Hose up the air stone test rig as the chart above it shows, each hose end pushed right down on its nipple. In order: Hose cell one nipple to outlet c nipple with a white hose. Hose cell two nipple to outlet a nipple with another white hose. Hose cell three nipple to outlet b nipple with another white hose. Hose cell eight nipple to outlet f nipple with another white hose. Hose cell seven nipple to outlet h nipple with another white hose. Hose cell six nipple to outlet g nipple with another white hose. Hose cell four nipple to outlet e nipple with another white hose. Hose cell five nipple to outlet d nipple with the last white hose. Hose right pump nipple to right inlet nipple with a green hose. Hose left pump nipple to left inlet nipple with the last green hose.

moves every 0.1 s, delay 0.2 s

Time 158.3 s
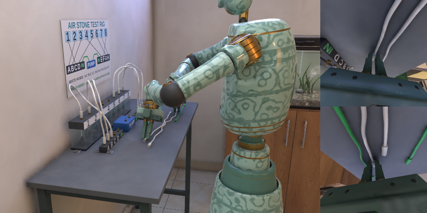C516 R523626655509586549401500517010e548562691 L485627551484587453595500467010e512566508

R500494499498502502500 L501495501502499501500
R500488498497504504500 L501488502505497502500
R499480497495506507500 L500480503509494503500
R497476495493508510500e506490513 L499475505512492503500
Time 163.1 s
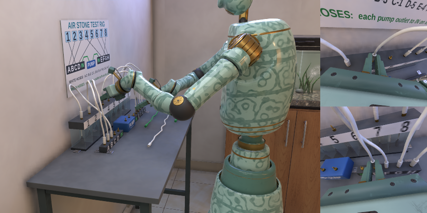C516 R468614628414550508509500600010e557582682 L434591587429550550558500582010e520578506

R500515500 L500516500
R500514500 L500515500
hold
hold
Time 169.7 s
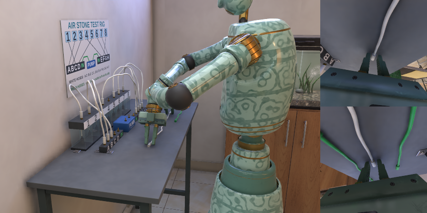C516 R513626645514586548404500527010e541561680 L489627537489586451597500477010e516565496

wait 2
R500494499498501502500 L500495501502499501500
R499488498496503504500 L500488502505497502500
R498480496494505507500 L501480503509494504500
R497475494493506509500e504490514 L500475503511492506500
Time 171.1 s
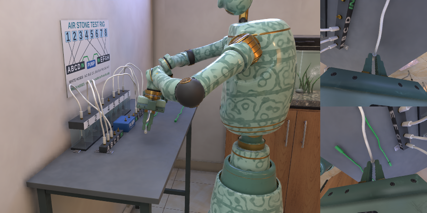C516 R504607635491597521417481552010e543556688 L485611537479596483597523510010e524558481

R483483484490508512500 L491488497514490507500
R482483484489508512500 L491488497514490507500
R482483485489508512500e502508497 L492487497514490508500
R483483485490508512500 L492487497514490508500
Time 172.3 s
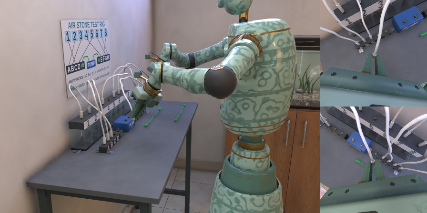C516 R481585616444582489454480587010e543561684 L473595533447582523570526567010e543546462

R473490488490508512500 L490494500513490507500
R465496489490507512500 L490500504513491507500
R457504491491507512500 L490506508513491507500
R451509492491508511500 L490510511512491506500
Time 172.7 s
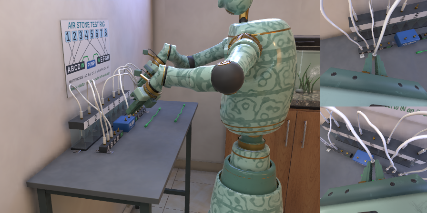C516 R471580610430570486468487594010e542564679 L469592533435570529556518581010e547542459

R450511493491507511500 L489513513511492506500
R452511494492506510500 L489515515511492506500
R460510496494505509500e493499480 L488520519510493505500
R469508497496504506500 L487525523508494504500
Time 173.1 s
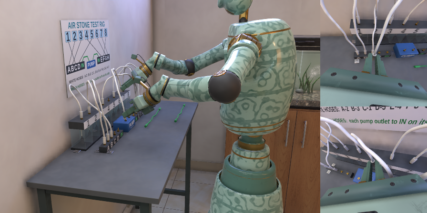C516 R450584606419557486480496598010e540568670 L464596538425559532544508589010e546549461

R480507498498502503500 L484527525505496503500
R488505499 L482526524503497502500
R495503500500500501500 L482519519
R498501500 L484512513501499501500
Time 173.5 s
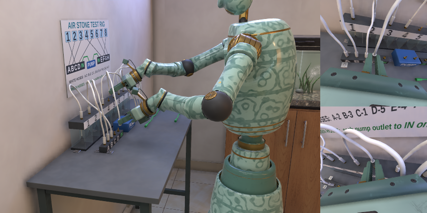C516 R438587604415550487485500599010e537567661 L457608548420551531537500593010e542570472

L490506506
L495502503
hold
L500500500
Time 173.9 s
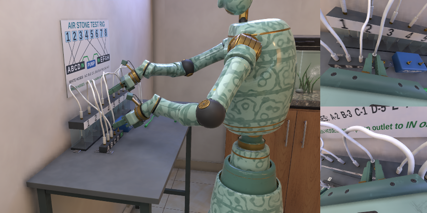C516 R437588604414550487485500599010e537567661 L452612552419550531536500593010e540574477

hold
hold
R500503500 L501502500
R500506500 L501506500e499499500
R501506500 L501507501e499500500
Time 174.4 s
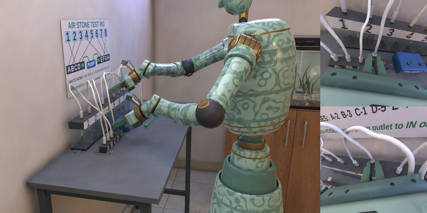C516 R437588604414550487485500599010e537567661 L452612552419550531536500593010e540575478

R501505500 L500505500e500502501
R501508500 L501507500
R500511500 L501510500
R500514500 L500514500
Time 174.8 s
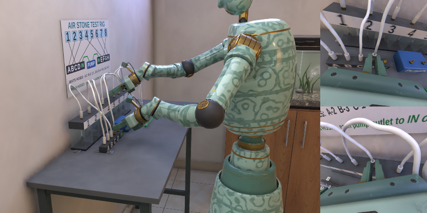C516 R437590604414550487485500599010e538568661 L452615552419550531536500593010e540575478

R500516500 L500515500
R500515500 L500515500
hold
hold
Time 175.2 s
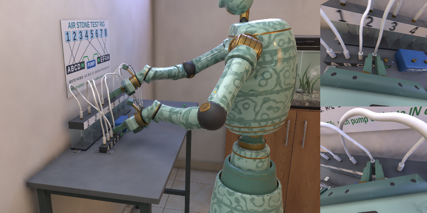C516 R437593604413547487485500599010e538569660 L452617552418548531536500593010e541577479

hold
hold
hold
R500510500 L500509500
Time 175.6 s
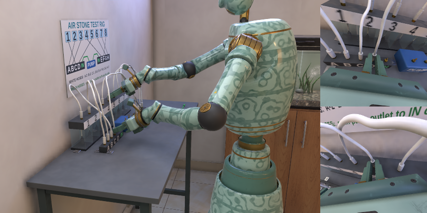C516 R437593604413547487485500599010e538570660 L452617552418547532536500593010e541578479

R500506500 L500506500
R500502500500500497512 L500502500499500497512
R500501500500500497500
L500498500
hold
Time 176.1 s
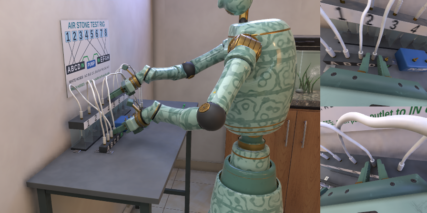C516 R437594604414549487485500599022e538570660 L452618552419549531536500593022e541577479

hold
R504498501 L504499498
R510496502 L508497497
R521492503501499499500e506503516 L514495495499501499500
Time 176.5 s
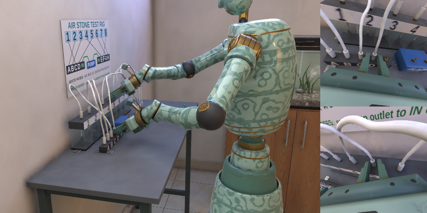C516 R437593604414550487485500599022e538569660 L452618552419550531536500593022e541577479

R531487504502498498500e508503521 L517493494498502499500
R539483505503497497500e510504524 L518493493496503498500
R544480506504497496500e510503524 L517494494495504498500
R546478507505496495500 L516494495494505497500
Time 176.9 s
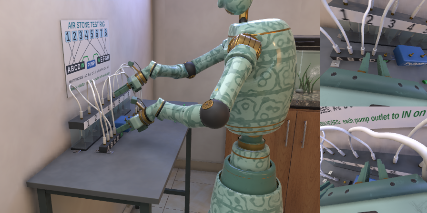C516 R447589606416552486483499599022e541570666 L458615550420551532538501593022e543574475

R548479507505496494500 L517493495494506496500
R550484507506495492500 L519491493493507496500
R551489507508494491503e505495517 L521490492491508495503
R551494508509492490500 L523488493489509495500
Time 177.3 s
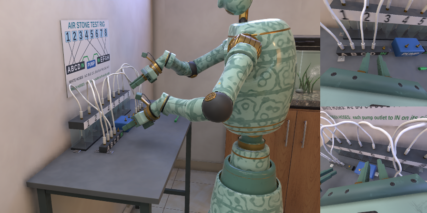C516 R470579609421560485476493597022e545571678 L466612547426559533546508588022e544564468

R550499511510492490500 L525488497488510494500
R544504518510492489500 L526492506487511493500
R537509524510491488506 L525495516487511493506
R529513530510491487500 L523499526487511493500
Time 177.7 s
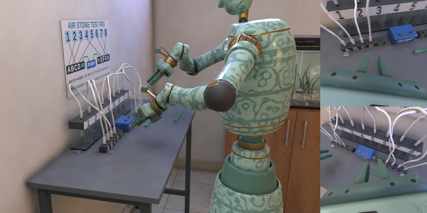C516 R489578613430570485465485592025e547569683 L475608545435569532557517580025e544557465

R525516534511491488503 L522501533487511493503
R523517536511491488500 L523503536487512493500
R523517537510491488504 L523502536487512493504e469519537
R523516537510491488500 L523501535486511493500e467515541
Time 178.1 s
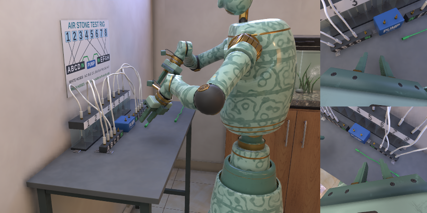C516 R500584626445582488450478584034e553565694 L485608556447580528572524566034e537561470

R523517537511491487503 L522501535486511493503
R524517537511491487500 L523502535487511493500
R523516537511491488503 L523502534487511493503
R524515537510490488500 L523501534487511493500
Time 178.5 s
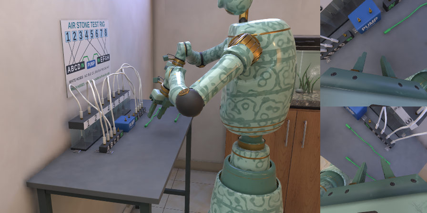C516 R510591642461592496436476573041e561561705 L494608571460590519584527547041e524568487

R523515537510491488504 L522501534487511493504
R523516537511491488500e521497513 L522501534487511493500
R523515537511491489503 L522501533487511493503
R523515537511491489500 L523500533487511493500
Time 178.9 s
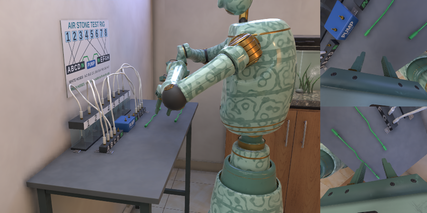C516 R519598658477597506423478559048e571557713 L504609586472596507593525527048e513569508

R523515537510491488503 L523500533487511493503
R522514537510491488500 L522500533487511493500e496487556
R522514535511491489500 L521501531487511493500e502489554
R518515528511491489500 L519504527487511493500e506492548
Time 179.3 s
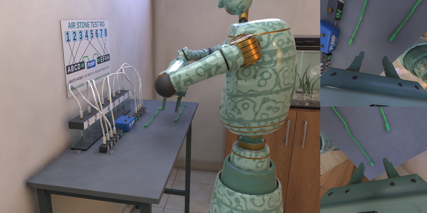C516 R530605675493598520411485543054e581555719 L514610602483598489598518505054e506562537

R514516519511491489500 L515507522487511493500e510496542
R507516508510491489500 L510511516488511494500
R502515500509492490500 L506514510490510494500
R500512496507494492500 L503513505492508495500
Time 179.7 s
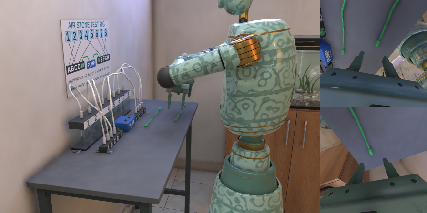C516 R536612684505594535404494529054e582556718 L520613612490596473599507486054e509559556

R500508497505496495500 L502508503495505497500e505500512
R501504498503498498500 L501503502e502497506
L501501501500501500500
hold
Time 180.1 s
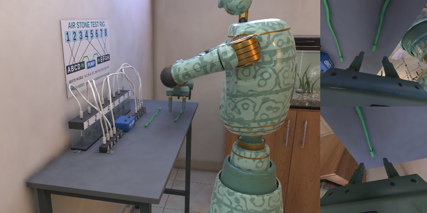C516 R535616683510590542403500522054e576558715 L521617613492593465598500478054e512560561

hold
R500502500500500500469 L499502499500500500469
R500506500500500500468 L499505499500500500468
R500511500 L499511500
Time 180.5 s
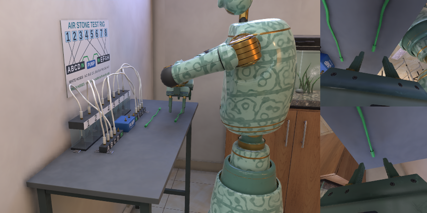C516 R536616683510590543402500522054e576559715 L521617614492593465597500478049e512560562

R500515500 L499515500
R500517500 L500517500
R500516499 L500517500
R500512499 L501513500
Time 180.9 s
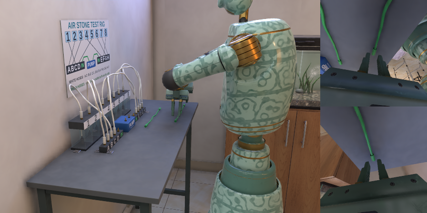C516 R535622683510590543403500522022e577561714 L520622613492593465597500478022e514563561

R501508499 L500508500
hold
hold
R500500500
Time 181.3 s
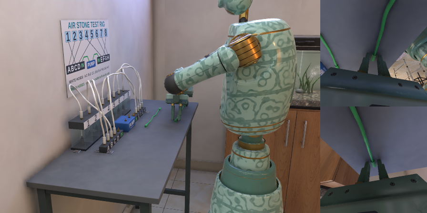C516 R535626683510590543402500522022e577565713 L520627614492593465597500478022e516568561

R500500500500500500478 L500500499500500500478
hold
hold
hold
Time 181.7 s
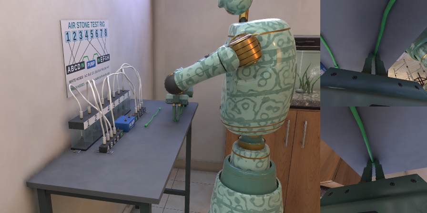C516 R535626683510590543402500522011e578565713 L520627614492593465597500477010e516568561

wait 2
R500494499498502502500 L501494501502499501500
R499487498496504504500 L501487502505497502500e494497494
R497479494493506507500 L499479502509494504500e490494488
R494476490491507510500 L497475501512492505500e488492482
R489478484490509512500 L492477497515491505500
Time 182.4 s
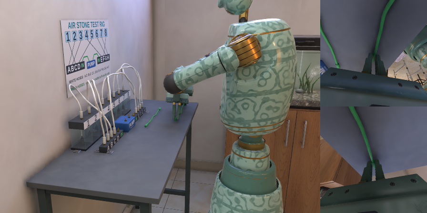C516 R535624683508591540403498525010e579564714 L520625614491594468598502479010e515567560

R484484479490510512500 L487483493516491506500
R479491474489510512500e497507496 L483490488515490506500
R477495472488510513500e496512493 L481493486515490506500
R476496471489510513500 L480494485516491506500
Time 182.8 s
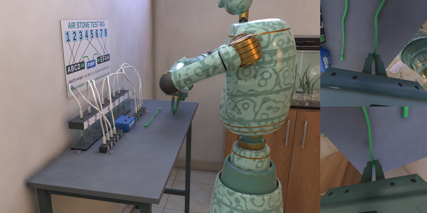C516 R531615677497596527408487538010e580560716 L517616613486598487599513493010e510565549

R476495470489509513500 L480493485516491506500
R476495470489509513500 L480493485516490506500
R476495471489510514500 L480494485515490506500
R476495472488510514500 L480493484515491507500
